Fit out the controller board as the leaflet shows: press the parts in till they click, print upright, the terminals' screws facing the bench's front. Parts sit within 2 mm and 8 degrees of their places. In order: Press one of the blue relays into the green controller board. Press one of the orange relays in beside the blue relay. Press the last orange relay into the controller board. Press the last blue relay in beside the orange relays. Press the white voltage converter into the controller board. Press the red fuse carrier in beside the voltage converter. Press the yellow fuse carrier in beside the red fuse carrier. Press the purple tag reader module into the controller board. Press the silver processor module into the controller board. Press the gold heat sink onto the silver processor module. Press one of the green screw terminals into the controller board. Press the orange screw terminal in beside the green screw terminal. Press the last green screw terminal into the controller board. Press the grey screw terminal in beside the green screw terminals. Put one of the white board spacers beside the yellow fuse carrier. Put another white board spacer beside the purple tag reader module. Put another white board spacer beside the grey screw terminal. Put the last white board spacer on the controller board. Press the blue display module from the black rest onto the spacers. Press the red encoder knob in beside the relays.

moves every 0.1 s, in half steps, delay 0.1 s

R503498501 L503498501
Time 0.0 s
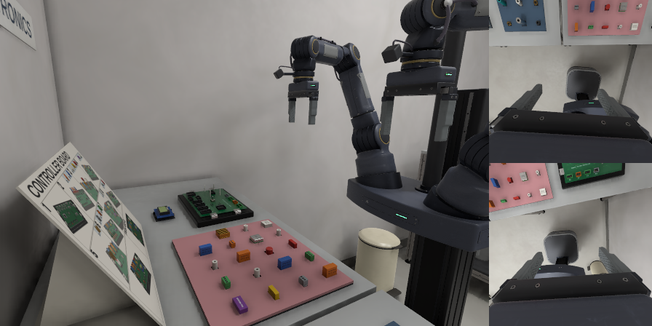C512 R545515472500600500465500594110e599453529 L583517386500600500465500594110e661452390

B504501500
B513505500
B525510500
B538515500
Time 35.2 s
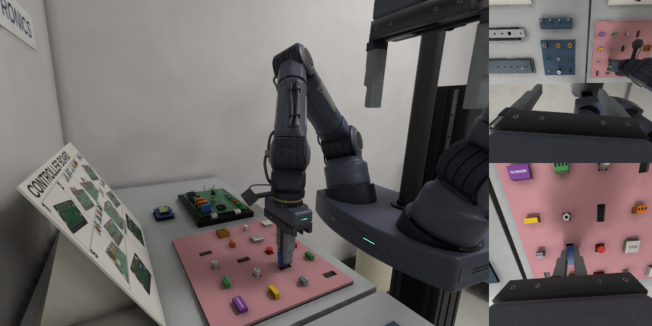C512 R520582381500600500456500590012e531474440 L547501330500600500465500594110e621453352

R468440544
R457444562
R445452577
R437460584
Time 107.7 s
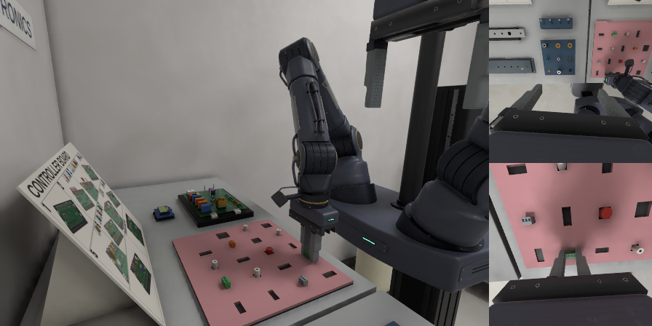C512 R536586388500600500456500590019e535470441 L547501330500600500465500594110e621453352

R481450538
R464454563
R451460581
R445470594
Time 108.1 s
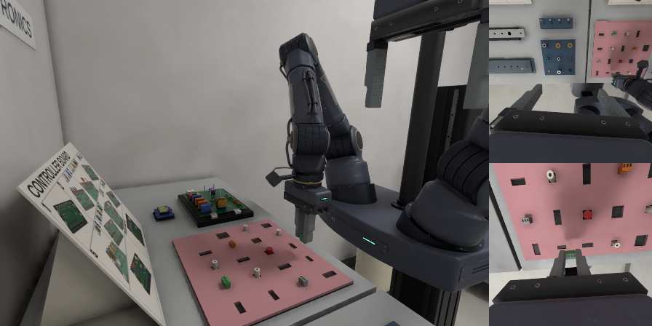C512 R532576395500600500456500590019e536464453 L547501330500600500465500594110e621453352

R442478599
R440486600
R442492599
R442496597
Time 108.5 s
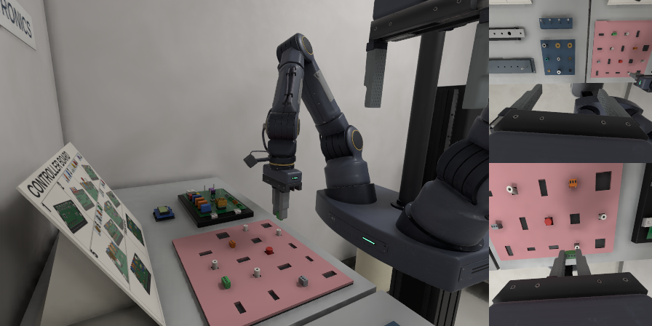C512 R520572415500600500456500590019e537460470 L547501330500600500465500594110e621453352

R440498600
R442500597
R440500600
R442500599
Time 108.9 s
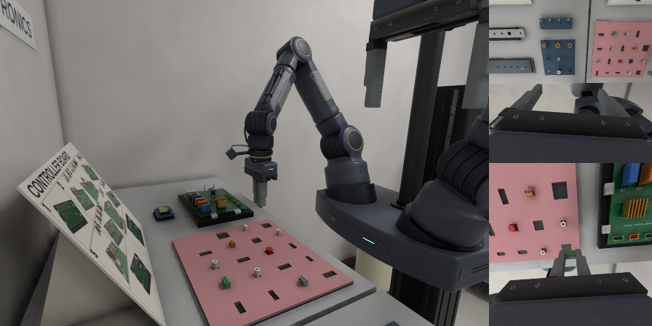C512 R507571435501600500456500590019e539460483 L547501330500600500465500594110e621453352

R446504592
R456516576
R467526553
R484528528e480514511
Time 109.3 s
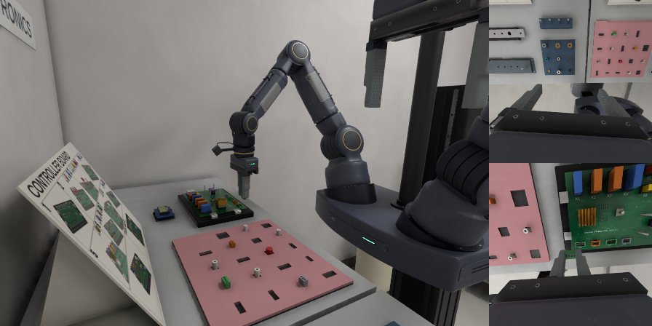C512 R497572452500600500456500590019e540461491 L547501330500600500465500594110e621453352

R497522509
hold
R502502499
hold
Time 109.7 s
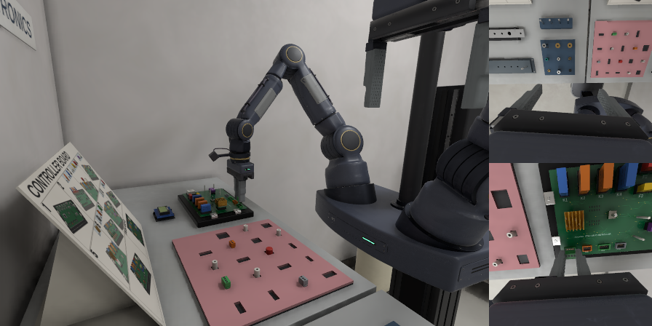C512 R494578457500600500456500590019e536463492 L546501330500600500465500594110e621453352

hold
R502504499
R502508499
R503510501
R503508501
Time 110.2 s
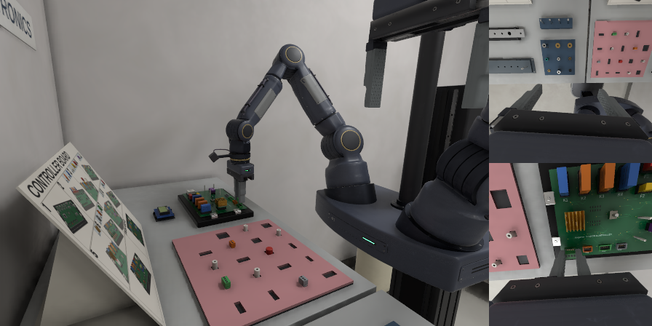C512 R494578457500600500456500590019e536463492 L547501330500600500465500594110e621453352

R503508501
R502508499
R503508501
R503508501
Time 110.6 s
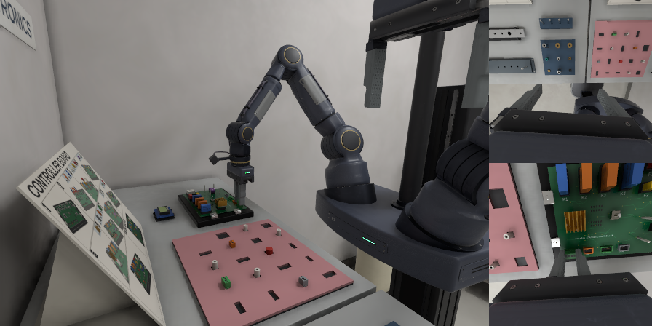C512 R494580457500600500456500590019e534464491 L547501330500600500465500594110e621453352

R503508501
hold
hold
R503504501
R503500501498500501514
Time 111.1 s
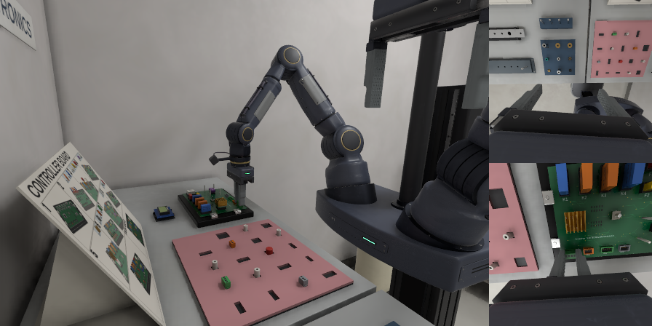C512 R494581457500600500456500590019e534464491 L547501330500600500465500594110e621453352

R503500501498500501507
hold
hold
hold
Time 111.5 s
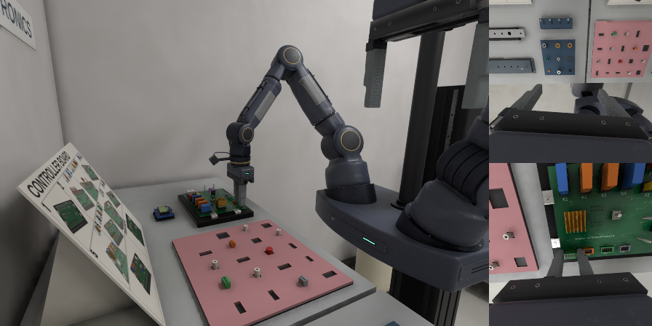C512 R494581457500600500456500590026e534464491 L546501330500600500465500594110e621453352

hold
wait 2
R500480500
R501462497500500500505
R499450479
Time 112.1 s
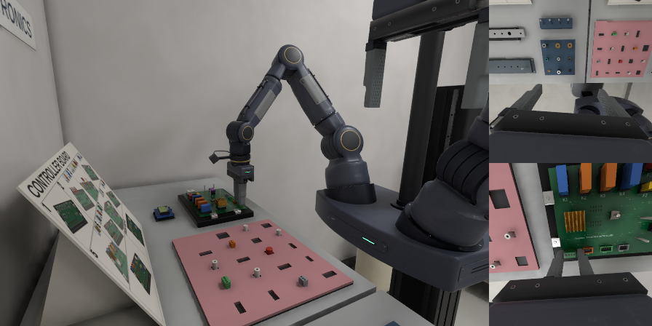C512 R494580457500600500456500590026e535464492 L546501330500600500465500594110e621453352

R499450454
R496464423
R495484401
R495496390
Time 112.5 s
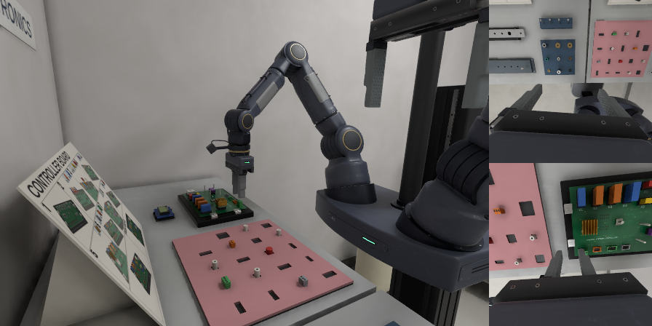C512 R493570446500600500456500590031e538461489 L547501330500600500465500594110e621453352

R495498388
R497500387
R494502386
R494510392
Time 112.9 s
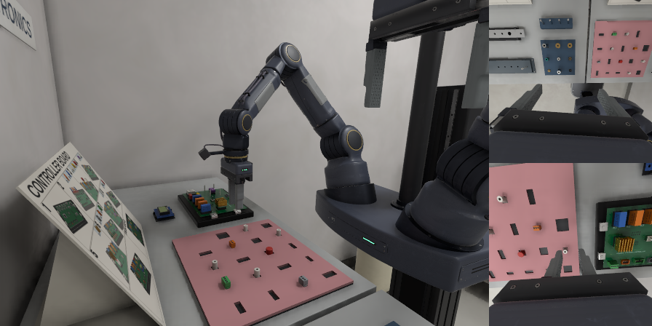C512 R492570422500600500456500590031e530465476 L546501330500600500465500594110e621453352

R496522398
R498536423
R498542450
R498534480
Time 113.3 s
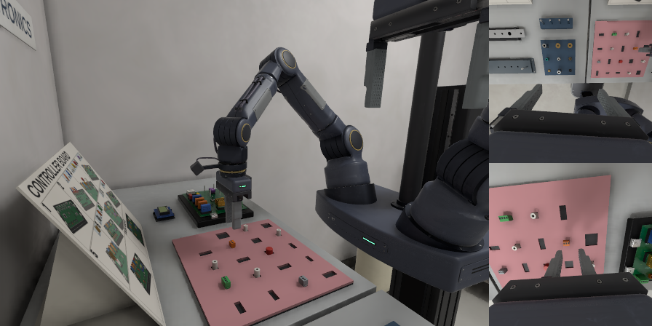C512 R490576404500600500456500590031e523472461 L547501330500600500465500594110e621453352

R501524496
hold
hold
hold
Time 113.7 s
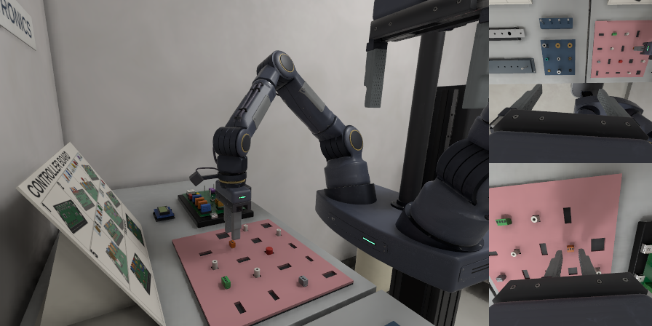C512 R490580402500600500456500590031e521475457 L547501330500600500465500594110e621453352

R501500502
R501502502
R501512502
R501524502
R501530502
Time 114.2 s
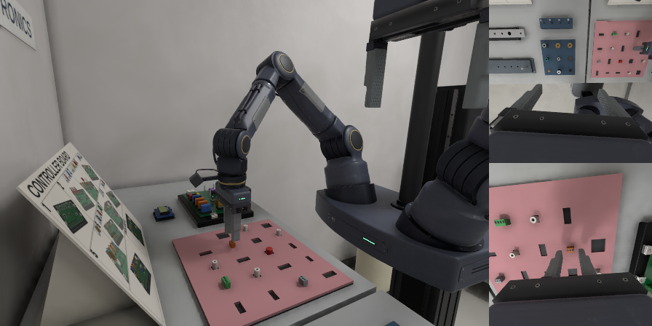C512 R490582402500600500456500590031e521476457 L547501330500600500465500594110e621453352

R502526499e487516494
R503516501e491512497
R503510501e493508498
hold
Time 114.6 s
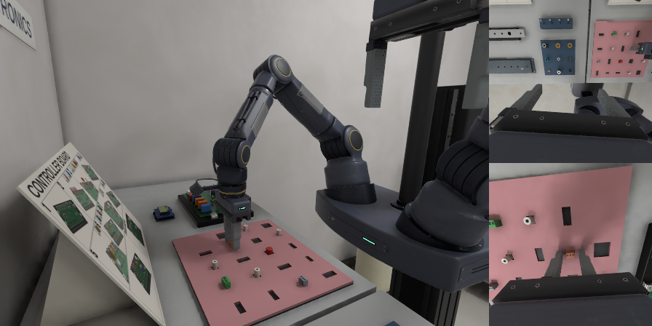C512 R490587402500600500456500590031e519478456 L547501330500600500465500594110e621453352

hold
hold
R501498502500500500469
hold
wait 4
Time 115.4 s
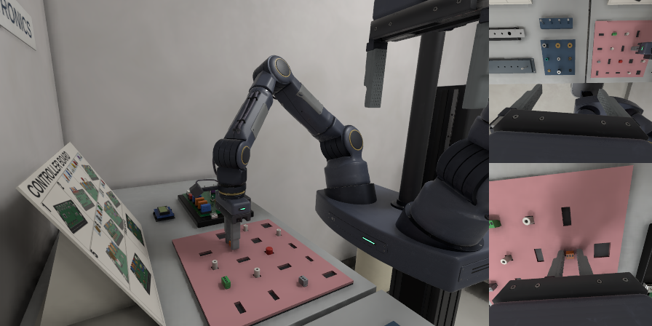C512 R490587402500600500456500590024e519479456 L547501330500600500465500594110e621453352

hold
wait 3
R503482501
R501466504
R501450515
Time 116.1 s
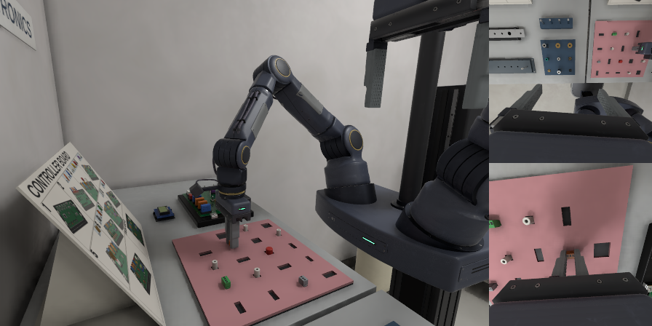C512 R490586402500600500456500590014e519478456 L546501330500600500465500594110e621453352

R502446531
R500446559
R501452586
R499460606
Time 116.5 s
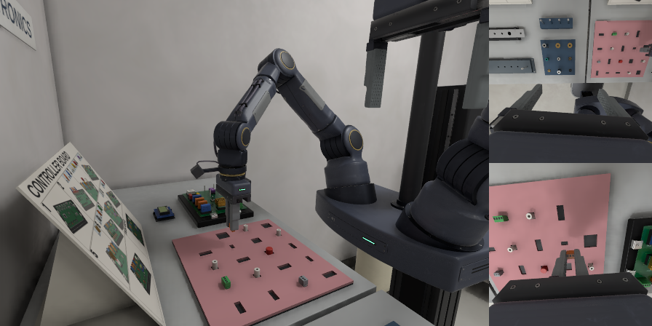C512 R490577406500600500456500590014e523472463 L547501330500600500465500594110e621452352

R500474609
R501486611
R502492613
R502496613
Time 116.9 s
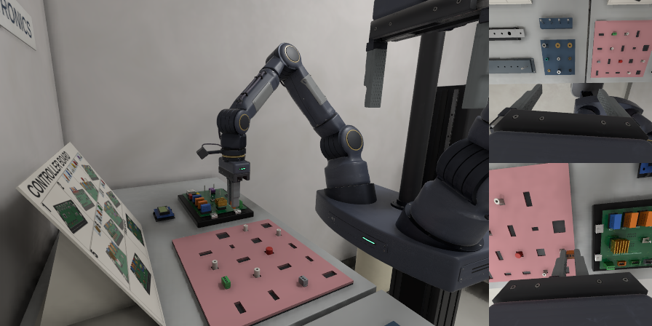C512 R490570430500600499456500590014e530465479 L547501330500600500465500594110e621453352

R500500614
R501504611
R501510605
R500524582
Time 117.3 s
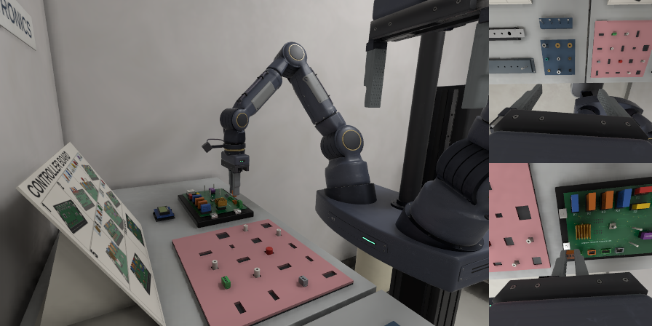C512 R490570453500600499456501590014e538462491 L547501330500600500465500594110e621453352

R500536551
R502534525
R503524508
R503512501
